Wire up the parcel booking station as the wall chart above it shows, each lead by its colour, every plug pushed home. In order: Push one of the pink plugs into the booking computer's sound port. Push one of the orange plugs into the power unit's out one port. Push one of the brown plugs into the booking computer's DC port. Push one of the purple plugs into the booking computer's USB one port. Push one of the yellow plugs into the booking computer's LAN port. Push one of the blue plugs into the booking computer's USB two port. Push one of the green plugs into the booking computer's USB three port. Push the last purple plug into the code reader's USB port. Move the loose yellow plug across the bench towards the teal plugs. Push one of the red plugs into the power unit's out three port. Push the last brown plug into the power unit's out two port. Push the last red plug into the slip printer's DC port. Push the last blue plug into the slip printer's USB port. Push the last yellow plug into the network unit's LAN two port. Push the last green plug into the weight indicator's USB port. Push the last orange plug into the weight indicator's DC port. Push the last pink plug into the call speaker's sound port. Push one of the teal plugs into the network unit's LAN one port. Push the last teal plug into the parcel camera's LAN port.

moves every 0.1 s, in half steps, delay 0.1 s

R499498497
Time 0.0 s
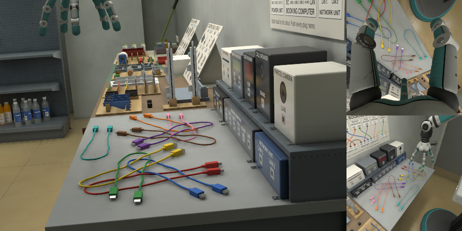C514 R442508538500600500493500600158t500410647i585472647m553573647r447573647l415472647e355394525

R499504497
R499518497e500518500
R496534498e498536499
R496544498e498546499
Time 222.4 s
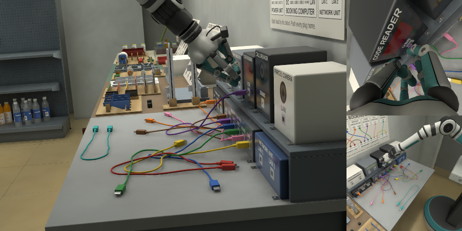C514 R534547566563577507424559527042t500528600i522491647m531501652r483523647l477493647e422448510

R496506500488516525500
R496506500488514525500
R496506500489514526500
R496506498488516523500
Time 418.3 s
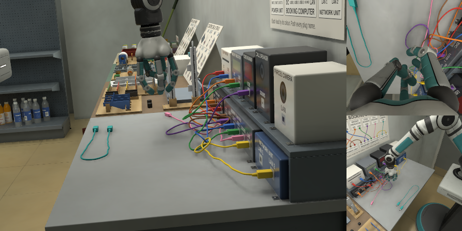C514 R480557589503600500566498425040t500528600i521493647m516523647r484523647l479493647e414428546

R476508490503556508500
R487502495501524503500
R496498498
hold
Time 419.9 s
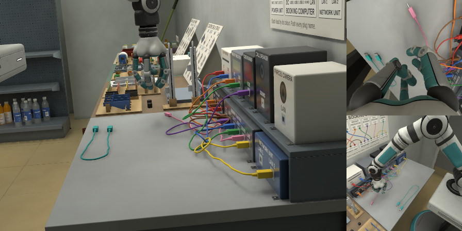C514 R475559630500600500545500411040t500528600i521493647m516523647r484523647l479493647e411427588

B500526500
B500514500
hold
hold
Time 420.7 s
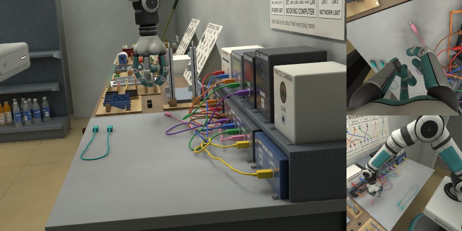C514 R475559637500600500545500411040t500528600i521493647m516523647r484523647l479493647e411428596

R557516497
R562544497
R552568499
R535568499
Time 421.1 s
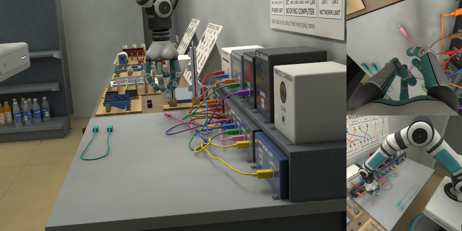C514 R487568637499600500545500411040t500528600i521493647m516523647r484523647l479493647e420438598

R524552499
R512526498
hold
R499498497
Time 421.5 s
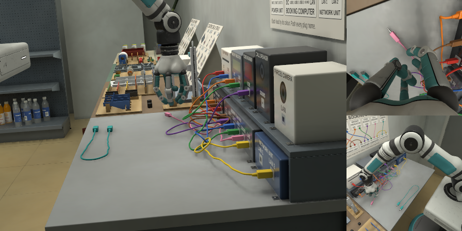C514 R491575637500600500545500411040t500528600i521493647m516523647r484523647l479493647e424444599

R497498497
hold
hold
Rm496494500r504495500
hold
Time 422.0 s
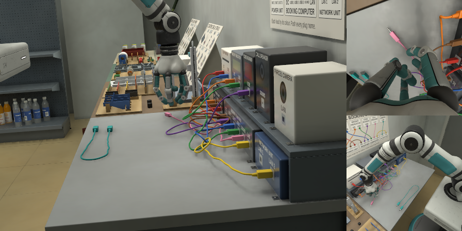C514 R490575637500600500545500411040t500528600i521493647m516523647r484522647l479493647e424444599

Rm496494500r504495500
hold
hold
hold
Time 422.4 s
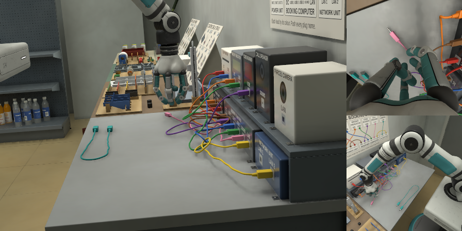C514 R490575637500600500545500411030t500528600i521493647m512517647r488517647l479493647e424444599

hold
hold
hold
hold
R487520527500496500500
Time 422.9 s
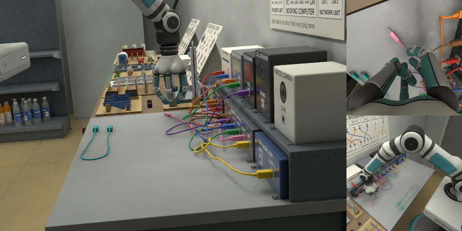C514 R490575637500600500545500411030t500528600i521493647m512516647r488517647l479493647e424444599

R475542550500494500500
R476552542
R491544518501498498500
R497534501
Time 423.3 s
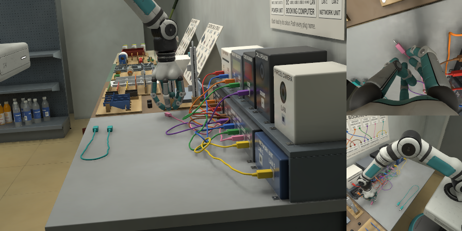C514 R487584645500600500547500412030t500528600i521493647m512516647r488517647l479493647e425450605

R499522497
hold
hold
hold
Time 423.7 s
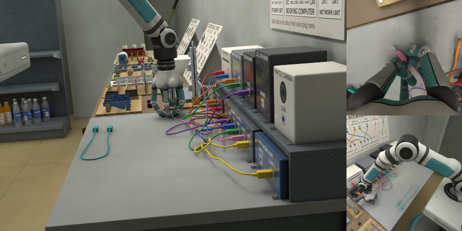C514 R487588645500600500548500412030t500528600i521493647m512516647r488517647l479493647e426452606

Rt500500499
R498498499
hold
Rt500500501
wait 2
Ri494502500l506502500
hold
Rt500500499
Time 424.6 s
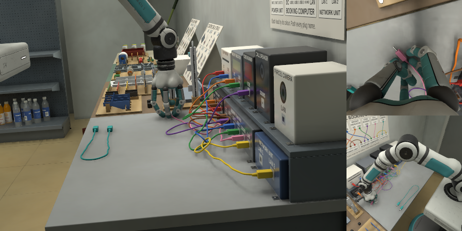C514 R487588645500600500548500412030t500528601i518494647m512516647r488517647l481494647e426452606

Ri494502500l506502500
Ri494502500l506502500
Rl506502499
Ri495502499l505502500
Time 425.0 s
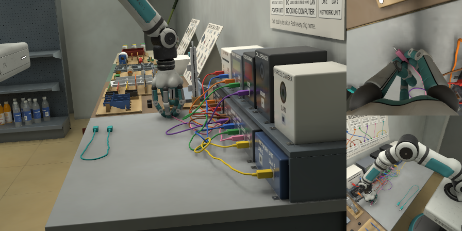C514 R487588645500600500548500412030t500528600i513496648m512516647r488517647l487496648e426452606

Ri493502497l506502499
Ri490503495l508503497
Ri488503494l510503495
Ri487502493l508502495
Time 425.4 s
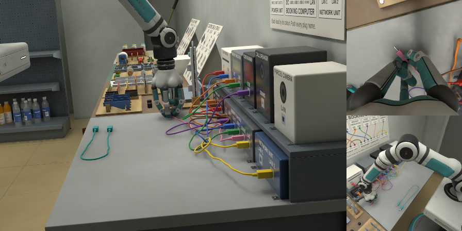C514 R487587645500600500548500412030t500528600i512497648m512516647r488517647l488497649e426452606

Ri488500494l507500496
R498496495i487499494
R494470487
R491438475502504501500
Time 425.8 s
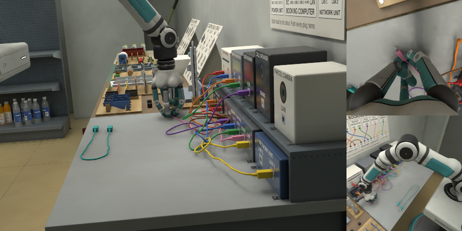C514 R487587645500600500548500412030t500528600i510497648m512516647r488517647l487497649e426450605

R481416445504518500500
R472412415506536500500
R473414396508546501500
R481424387508550501500
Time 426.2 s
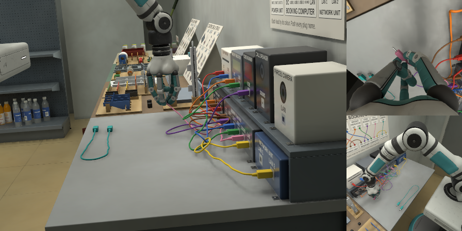C514 R483570632501600504531504405030t500528600i509496648m512516647r488517647l486496649e418432593

R494442377509554499500
R505456370509558499500
R513464367509560499500
R515466366508560497500
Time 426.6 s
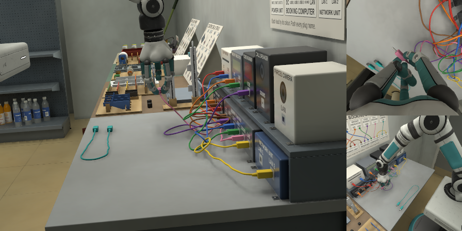C514 R483559606504599511491511401030t500528600i509496648m512516647r488517647l486496649e412422577

R515466366509560495500
R517468367509560493500
R529474369507560492500
R543482373507560492500
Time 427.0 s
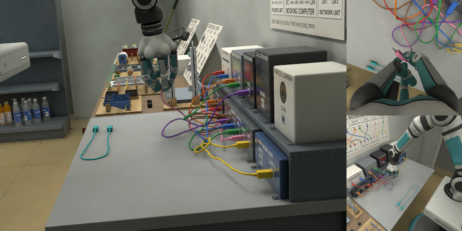C514 R487552578514598514450519416030t500528600i509496648m512516647r488517647l486496649e407417564

R555490375506556490500
R558496377507554488500
R560496378507552488500
R560496380507552488500
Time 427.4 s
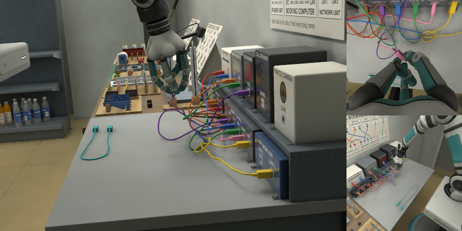C514 R500550551526596512422528444030t500528600i509496648m512516647r488517647l486496649e411421554

R561498380506550485500
R563500383507548483500
R566512395508542486500
R571524416507536488500
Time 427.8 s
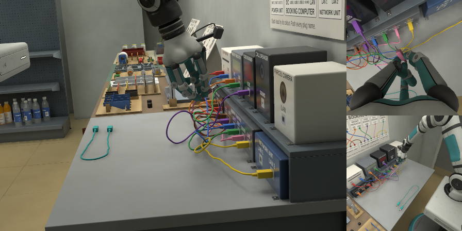C514 R514550526539592506411539477030t500528600i509497647m512516647r488517647l486494649e417427544

R558536468506524491500
R542538515504512495500
R520524525
hold
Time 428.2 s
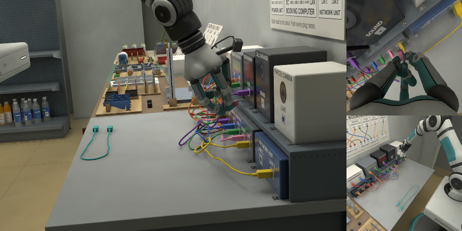C514 R526558521543590504410543493030t500528600i509498647m512516647r488517647l485494650e425436542

R497498501
hold
hold
hold
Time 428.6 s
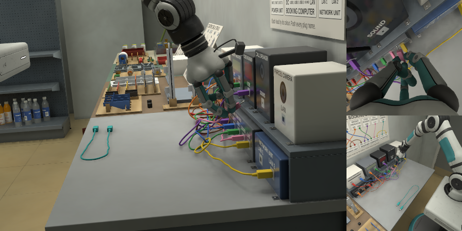C514 R526558522544590504410544493030t500528600i509498647m512516647r488517647l485494650e425435542

hold
R497500501
hold
hold
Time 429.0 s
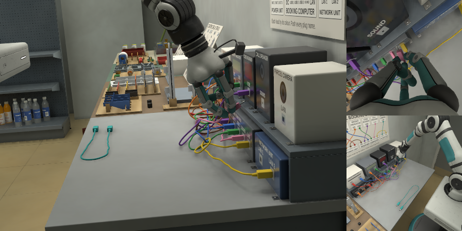C514 R526559522544590504410544492030t500528600i508498647m512516647r488517647l485494650e425436543

hold
hold
hold
hold
